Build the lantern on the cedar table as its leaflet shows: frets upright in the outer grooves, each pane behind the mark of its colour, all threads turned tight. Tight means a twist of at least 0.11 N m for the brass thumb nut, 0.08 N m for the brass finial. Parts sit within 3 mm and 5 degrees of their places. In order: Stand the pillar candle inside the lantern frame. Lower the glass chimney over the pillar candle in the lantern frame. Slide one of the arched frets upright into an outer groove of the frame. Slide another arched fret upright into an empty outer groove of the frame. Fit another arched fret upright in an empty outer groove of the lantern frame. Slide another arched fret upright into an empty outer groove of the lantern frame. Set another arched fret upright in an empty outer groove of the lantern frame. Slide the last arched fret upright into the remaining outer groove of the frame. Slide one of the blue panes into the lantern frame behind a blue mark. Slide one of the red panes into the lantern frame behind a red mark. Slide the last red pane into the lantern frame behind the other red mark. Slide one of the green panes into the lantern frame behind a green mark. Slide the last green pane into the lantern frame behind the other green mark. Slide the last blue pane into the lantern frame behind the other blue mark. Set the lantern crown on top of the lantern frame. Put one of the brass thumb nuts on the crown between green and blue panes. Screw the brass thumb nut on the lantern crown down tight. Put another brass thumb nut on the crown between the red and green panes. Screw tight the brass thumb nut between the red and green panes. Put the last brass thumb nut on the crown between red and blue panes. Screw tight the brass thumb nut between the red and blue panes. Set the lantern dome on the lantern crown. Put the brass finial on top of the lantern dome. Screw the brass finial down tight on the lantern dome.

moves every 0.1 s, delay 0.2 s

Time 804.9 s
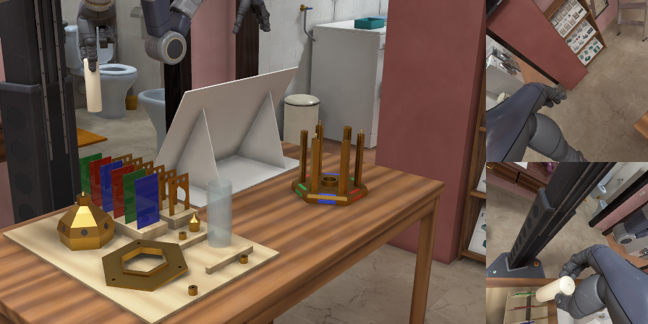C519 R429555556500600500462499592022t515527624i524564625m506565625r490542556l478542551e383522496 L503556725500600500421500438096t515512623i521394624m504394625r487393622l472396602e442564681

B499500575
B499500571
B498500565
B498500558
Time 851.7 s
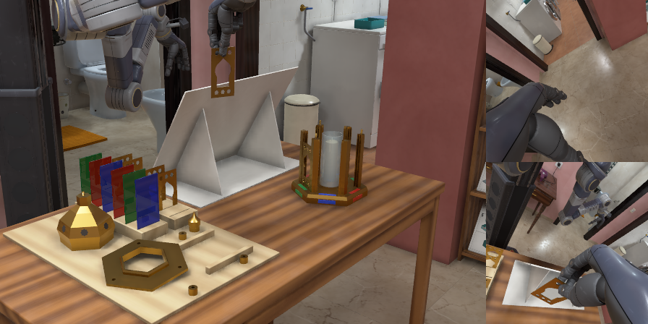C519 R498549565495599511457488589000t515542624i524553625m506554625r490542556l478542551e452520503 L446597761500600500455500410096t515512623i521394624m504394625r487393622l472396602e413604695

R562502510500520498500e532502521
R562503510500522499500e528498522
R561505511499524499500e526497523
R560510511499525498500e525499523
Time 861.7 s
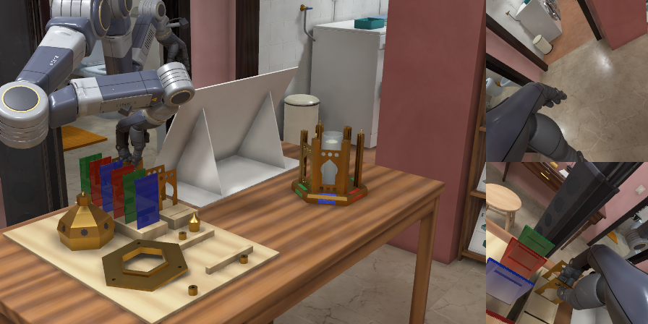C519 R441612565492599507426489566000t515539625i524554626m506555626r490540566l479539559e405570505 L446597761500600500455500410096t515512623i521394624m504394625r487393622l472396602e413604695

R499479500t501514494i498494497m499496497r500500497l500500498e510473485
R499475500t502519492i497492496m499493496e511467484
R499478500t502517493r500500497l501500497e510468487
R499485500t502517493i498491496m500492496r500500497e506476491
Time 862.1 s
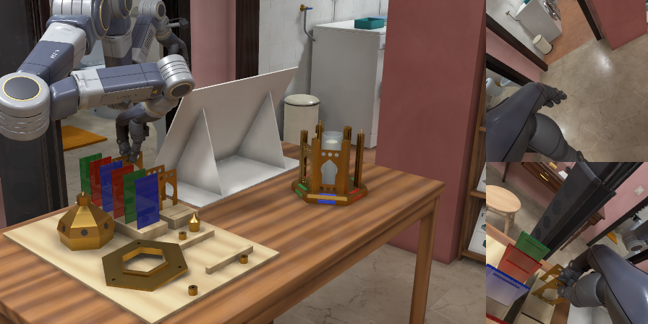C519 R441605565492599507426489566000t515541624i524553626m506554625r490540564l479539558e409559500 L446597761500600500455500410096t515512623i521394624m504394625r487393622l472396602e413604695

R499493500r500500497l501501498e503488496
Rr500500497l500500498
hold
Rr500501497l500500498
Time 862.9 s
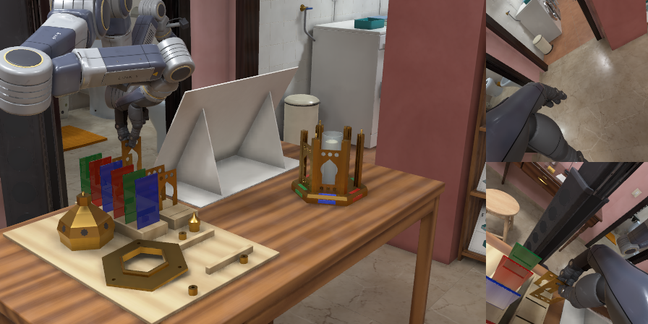C519 R441598565491599507426489566000t515542624i524552625m507554625r491541558l479540553e412548496 L446597761500600500455500410096t515512623i521394624m504394625r487393622l472396602e413604695

R499441501e507469496
R498437501r500502499l500501499e507466497
R498437500e506464499 Le501500500
R499437500e509469501
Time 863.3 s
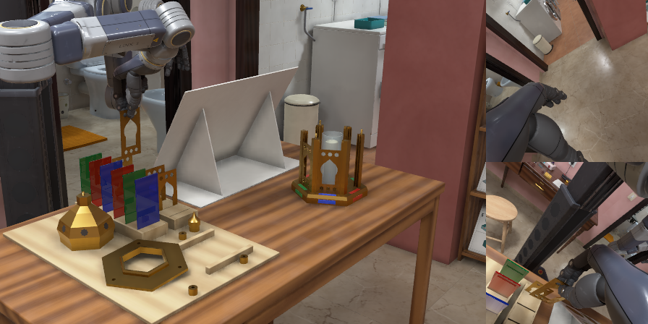C519 R441576565492599507426489566000t515542624i524552625m507554625r490541556l478541551e415534494 L446597761500600500455500410096t515512623i521394624m504394625r487393622l472396602e413604694

R504438501e514470502
R514442503500502501500e520466504
R528453506500505500500e533476506
R545474510500507500500e550498506
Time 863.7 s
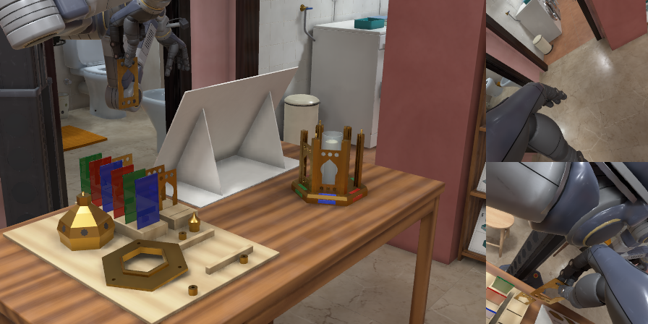C519 R443549565492599507426490566000t515542624i524552625m507554625r490543556l478542551e420519495 L446597761500600500455500411096t515512623i521394624m504394625r487393622l472396602e413604694

R558493512501509501500e553506508
R563503512501510500500
R562507512500510499500
R561508513500509499500
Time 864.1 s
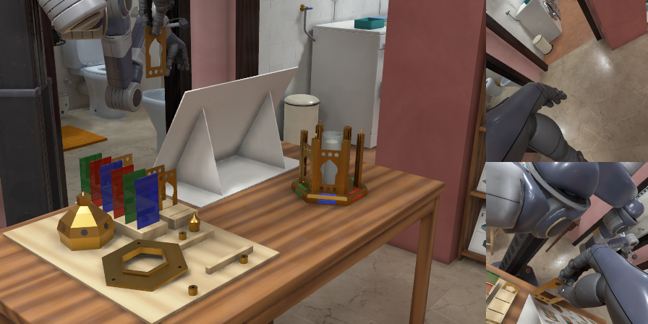C519 R464540569492599508434488574000t515542624i524552625m507554625r490543556l478542551e441519499 L447597761500600500455500410096t515512623i521394624m504394625r487393622l472396602e413604695

R561508513500510499500
R561508512499511499500
R562509512499513499500e532500521
R561509513500517499500e528497521
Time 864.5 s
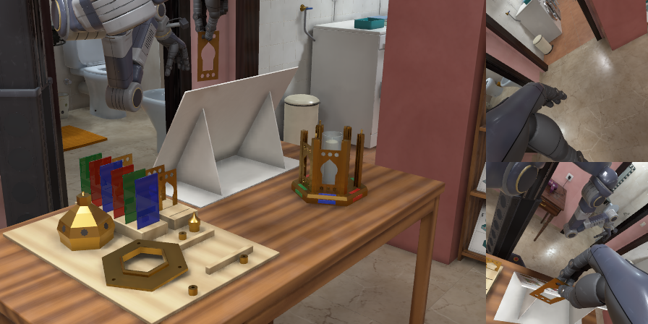C519 R490543575493599510445488583000t515542624i524552625m507554625r490543556l478542551e459521507 L446597761500600500455500410096t515512623i521394624m504394625r487393622l472396602e413604695

R559509513500522498500e522498518
R556510512499526498500e517499515
R552510511499529498500t503517494i497492497e513498512
R546509510499531499500e507499507
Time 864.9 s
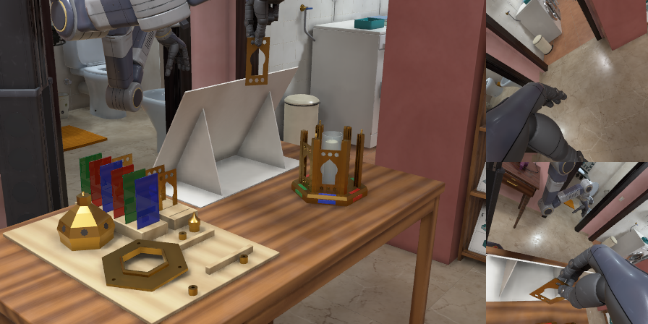C519 R517547581496599510470489595000t515542624i524552625m507554625r490543556l478542551e469520515 L447597761500600500455500410096t515512623i521394624m504394625r487393622l472396602e413604694

R541509510500532499500e505497505
R538509509500531498500e503494504
R535509508499531498500e502492504
R533508508499532499500e502494504
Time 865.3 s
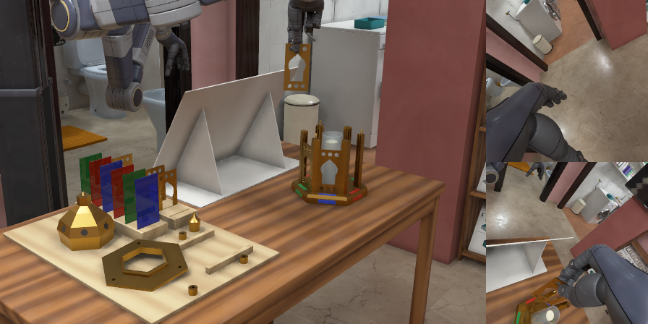C519 R537551586500600510514490599000t515542624i523553626m507554625r490543556l478542551e471518518 L446597761500600500455500410096t515512623i521394624m504394625r487393622l472396602e413604694

R532508509500532499500e504496506
R531508509500532498500e507496509
R531509508499532499500e509495513
R531509508500532499500
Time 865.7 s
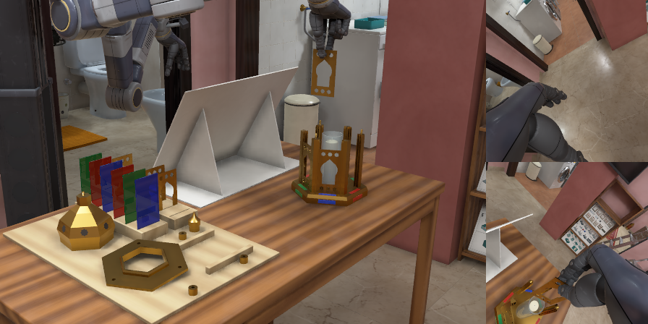C519 R551555590505600508557491582000t515542624i523553626m507554625r490543556l478542551e473516521 L446597761500600500455500410096t515512623i521394624m504394625r487393622l472396602e413604694

R530513508500531499500
R528523508499529498500
R523530506499524498500
R513530502500514499500
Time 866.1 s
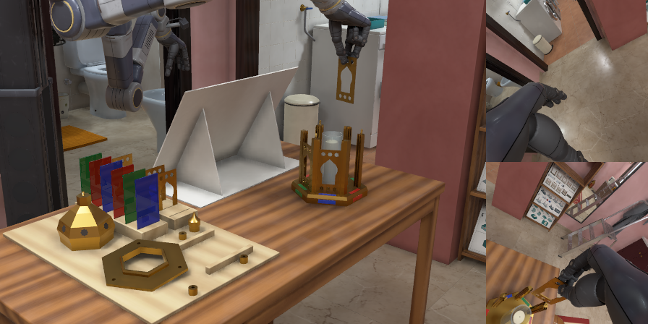C519 R565560594507600504587492548000t515542624i523553626m507554625r490543556l478542551e479511530 L446597761500600500455500410096t515512623i521394624m504394625r487393622l472396602e413604694

R504524499e506506507
R500513498
R499503499499501499500
hold
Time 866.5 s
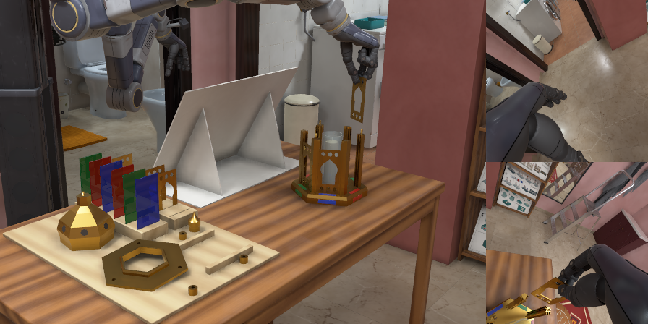C519 R570572596508600502594491533000t515542624i523553626m507554625r490543556l478542551e482512534 L447597761500600500455500410096t515512623i521394624m504394625r487393622l472396602e413604695

hold
R498506498501501500500
R497511497501502500500
R497509497
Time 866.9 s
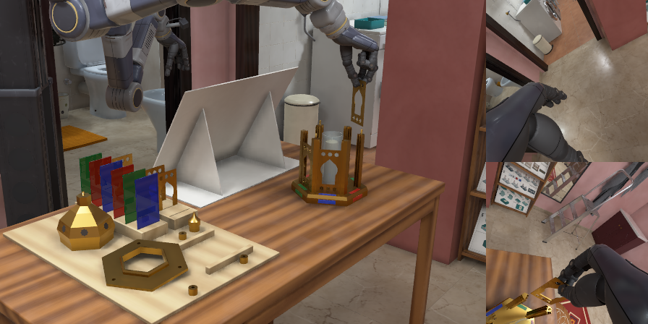C519 R570572596509600502594491532000t515542624i523553626m507554625r490543556l478542551e482513534 L446597761500600500455500410096t515512623i521394624m504394625r487393622l472396602e413604695

R498502499
hold
hold
hold
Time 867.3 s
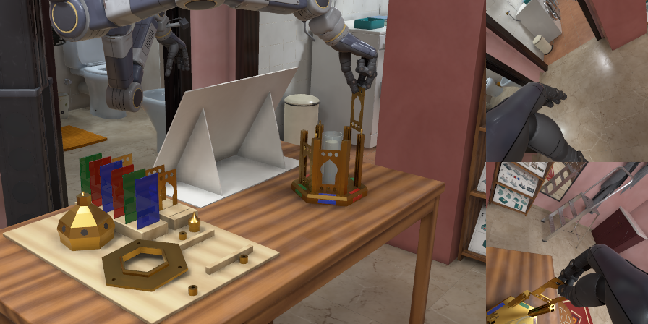C519 R570575595509600502595491530000t515542624i523553626m507554625r490543556l478542551e482513534 L446597761500600500455500410096t515512623i521394624m504394625r487393622l472396602e413604695

hold
hold
R499499500
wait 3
R499500499
hold
R499502499
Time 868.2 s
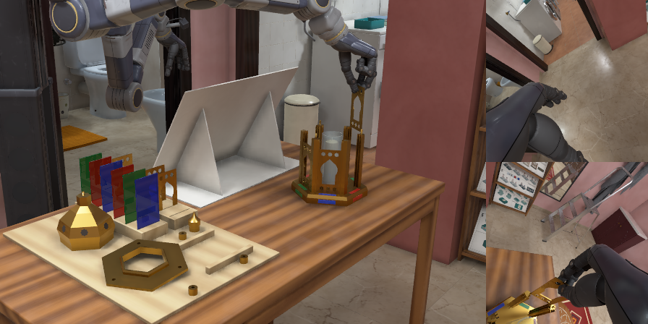C519 R570575595509600502595491530000t515542624i523553626m507554625r490543556l478542551e482513534 L446597761500600500455500410096t515512623i521394624m504394625r487393622l472396602e413604695

R499504499
hold
hold
hold
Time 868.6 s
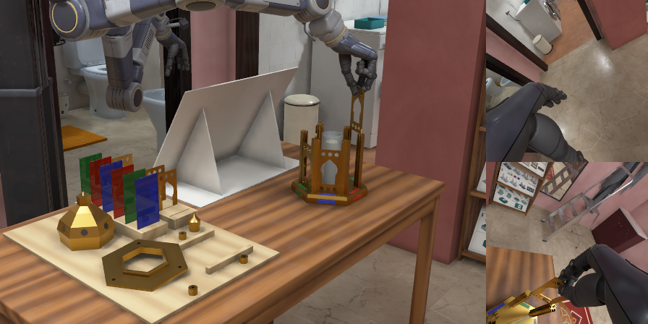C519 R570577595509600502595491530000t515542624i523553626m507554625r490543556l478542551e482514534 L446597761500600500455500410096t515512623i521394624m504394625r487393622l472396602e413604695

R499513500
R499528500e504514501
R499540499501500500500e505517502
R499544499e506522503
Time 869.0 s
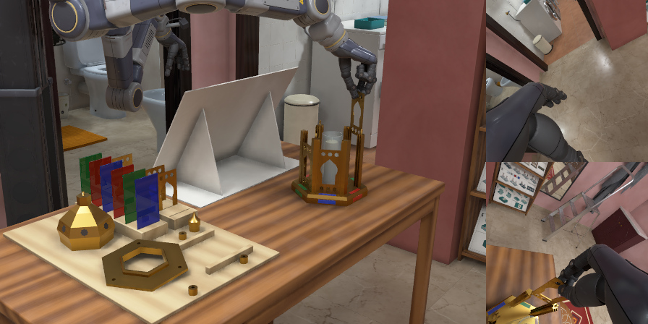C519 R570583595509600502595491530000t515542624i523553626m507554625r490543556l478542551e483517534 L446597761500600500455500410096t515512623i521394624m504394625r487393622l472396602e413604695

R499546500e506524505
R499544500e505523506
R499533500
R499520500
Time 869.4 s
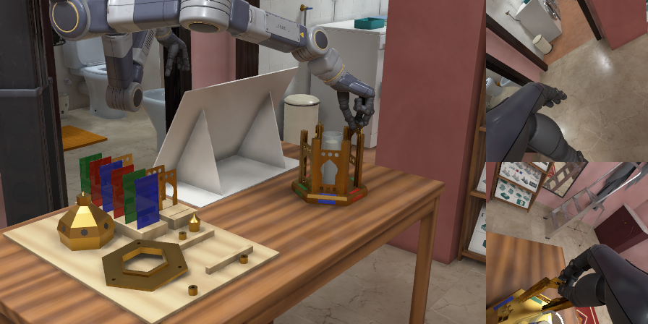C519 R570602595509600503595491530000t515542624i523553626m507554625r490543556l478542551e485526536 L446597761500600500455500410096t515512623i521394624m504394625r487393622l472396602e413605695

R499509500
hold
Rt502517493i499492497m499491496
hold
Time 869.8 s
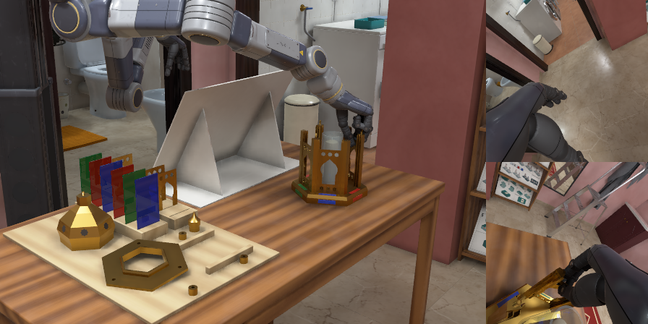C519 R570608595509600503595491530000t515542624i524553626m507553625r490543556l478542551e486530537 L446597761500600500455500410096t515512623i521394624m504394625r487393622l472396602e413605695

hold
Re499510496
Re496521493
Re495526493
Re495526495
Re494527496
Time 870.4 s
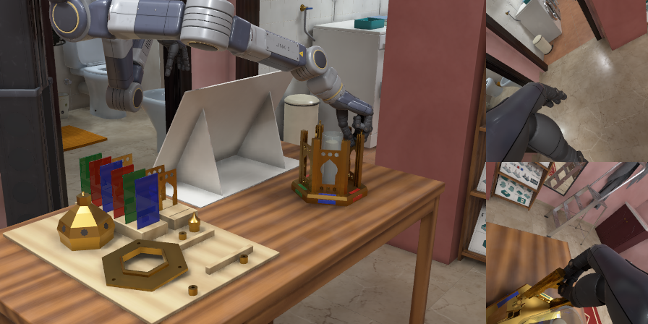C519 R570608595509600503595491530000t515542624i525553626m507553625r490543556l478542551e485537535 L447597761500600500455500411096t515512623i521394624m504394625r487393622l472396602e413604694

Re495525498
hold
hold
hold
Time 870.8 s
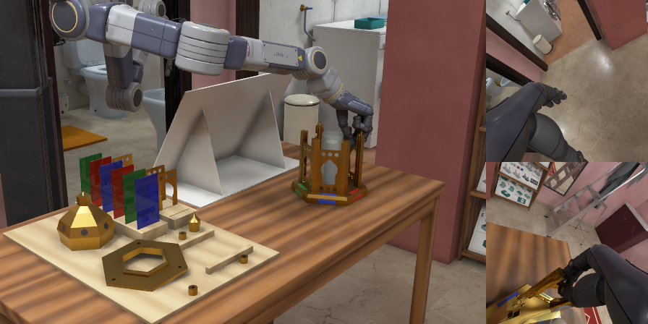C519 R570608595509600503595491530000t515542624i525553626m507553625r490543556l478542551e483546533 L446597761500600500455500410096t515512623i521394624m504394625r487393622l472396602e413604695

Rt501509497i499496499m499496498
Rt500499500i500499500m500499500
Rt500498500i500502500m500501500
Rt500498500i500503500m500503500
Rt500497500i500505500m500504500
Rt500493500i500507500m500507500r500499502l500499501
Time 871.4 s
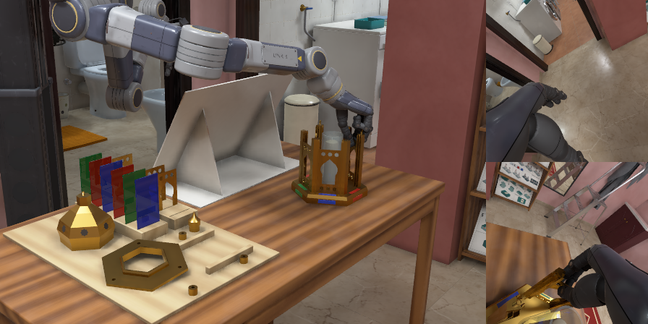C519 R570608595509600503595490530000t515539625i525554626m507554626r490543556l478542551e483546533 L446597761500600500455500410096t515512623i521394624m504394625r487393622l472396602e413604695

Ri499505500m500505500r500497503l501497503
Rr500498506l501498505
Rm499501500r500499504
Rr500500503l500500504
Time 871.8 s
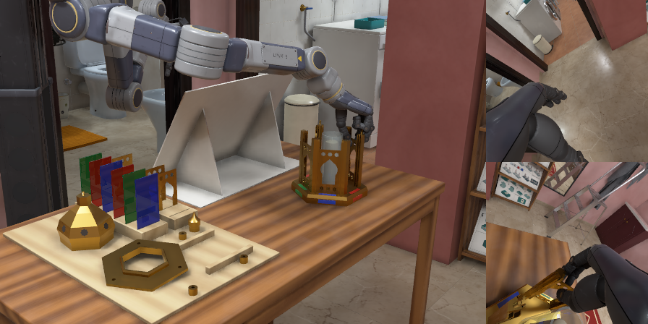C519 R570608595509600503595490530012t515533625i524561626m507561625r490541558l478539553e483546533 L446597761500600500455500410096t515512623i521394624m504394625r487393622l472396602e413604695

Rr500500502l500501506
R500500499r500500502
R500496500r500500502l501500505
R501490500r500500502l501500504
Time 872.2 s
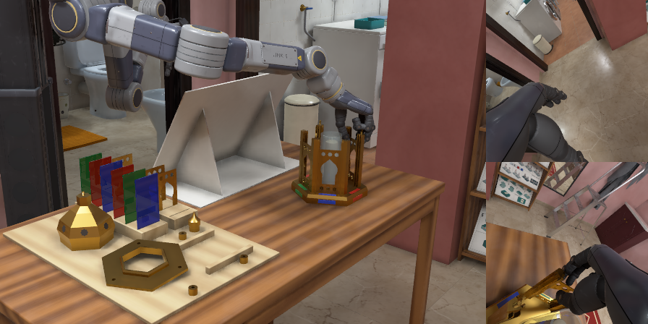C519 R570608595509600503595490530013t515532625i524561626m506561625r490540563l478539558e483545533 L446597761500600500455500410096t515512623i521394624m504394625r487393622l472396602e413604695

R501485500r500500502l501500501
R499483499r500500502l500500499
R498487499
Rl500500498
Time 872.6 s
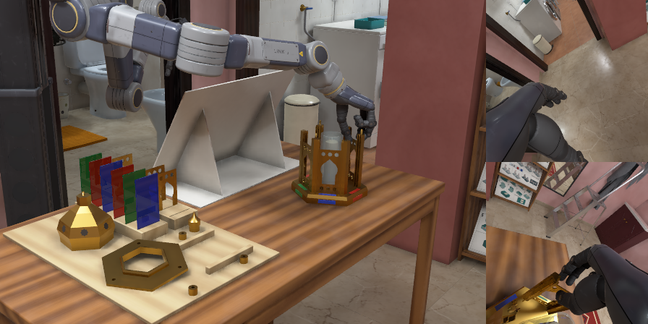C519 R571603595509600503595491530014t515532625i524561626m506561625r490540565l479539562e483543533 L447597761500600500455500410096t515512623i521394624m504394625r487393622l472396602e413604695

hold
Rl500500499
hold
R499491500
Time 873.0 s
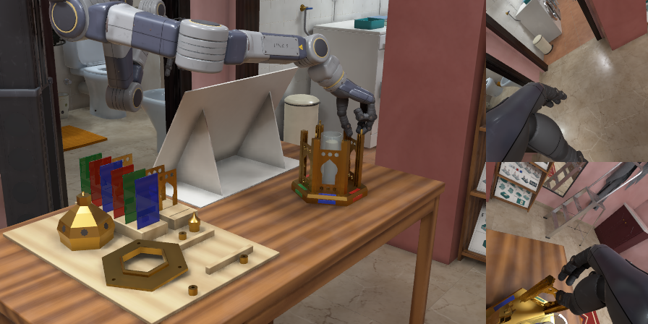C519 R571601595509600503595490530014t515532625i524561626m506561625r490540566l479539560e483543533 L446597761500600500455500410096t515512623i521394624m504394625r487393622l472396602e413604695

R499477500
R499460499
R499446499e501472498
R499437499e500468500
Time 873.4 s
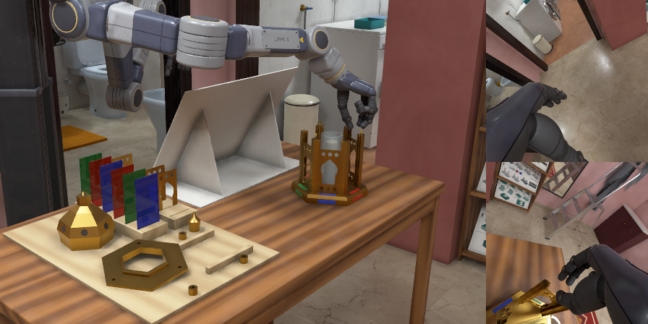C519 R571592595509600503595490530014t515532625i524561626m506561625r490540566l479539560e483539532 L446597761500600500455500410096t515512623i521394624m504394625r487393622l472396602e413604695

R499435499e500468502
R499443499 Le500500501
R499457500
R499473500 L499499500
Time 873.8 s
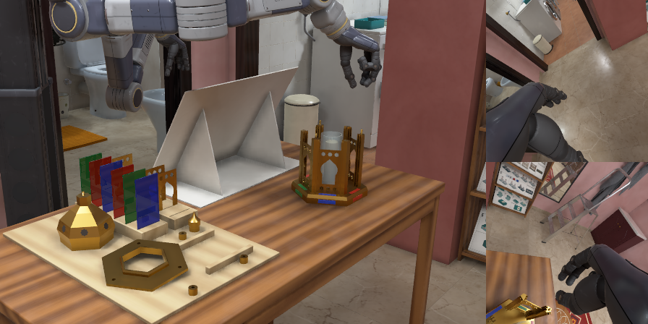C519 R571566595509600503595490530014t515532625i524561626m506561625r490540566l479539560e483525532 L446597761500600500455500410096t515512623i521394624m504394625r487393622l472396602e413605695

hold
R499497499
hold
hold
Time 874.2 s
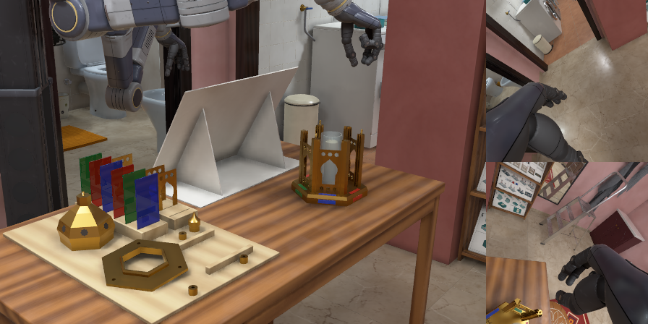C519 R571559595509600503595491530014t515532625i524561626m506561625r490540566l479539560e483522533 L446597761500600500455500410096t515512623i521394624m504394625r487393622l472396602e413604694

B497497504
B488489513
B478479523
B474475528
B478479524
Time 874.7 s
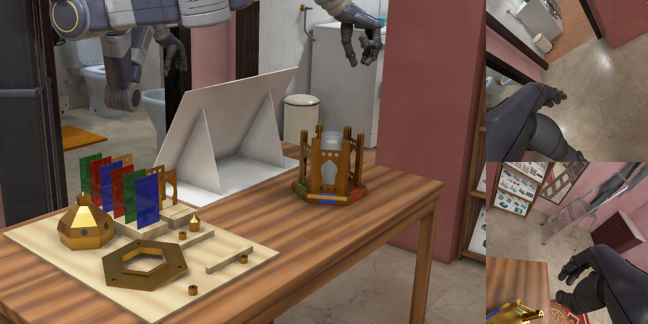C519 R569560598509600503594491533014t515532625i524561626m506561625r490540566l479539560e482522531 L441598760499600499458499409096t515512623i521394624m504394625r487393622l472396602e405604690

B488488513
hold
hold
hold
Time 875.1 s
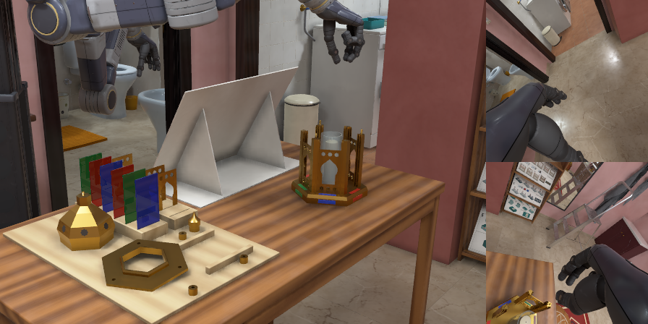C519 R560558596510599504592490537014t515532625i524561626m506561625r490540566l479539560e480522529 L423596752501600500463501407096t515512623i521394624m504394625r487393622l472396602e397604684

hold
hold
hold
R499500499
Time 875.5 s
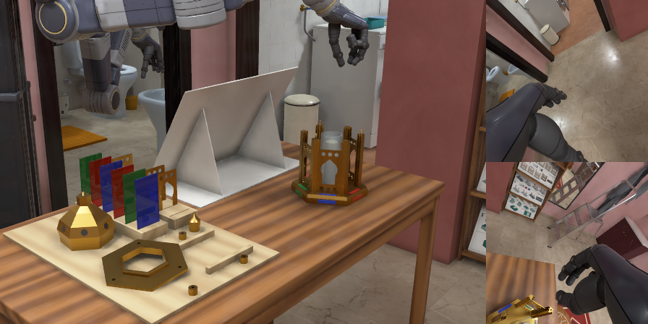C519 R563559599509600503592491538014t515532625i524561626m506561625r490540566l479539560e480522529 L425597754500600500463500407096t515512623i521394624m504394625r487393622l472396602e397604685

hold
hold
R494487499500499500500
R484477496500498500500
